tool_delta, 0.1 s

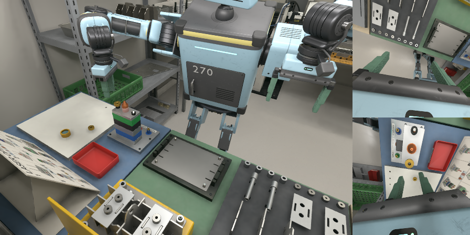R -250 426 713, 0 100 0, -15 0 -99, 39. L 333 305 484, 0 100 0, -91 0 42, 110. Base. Camera 648, 2 61 79, 100 -3 0

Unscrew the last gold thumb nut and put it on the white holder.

R518502484500500539500
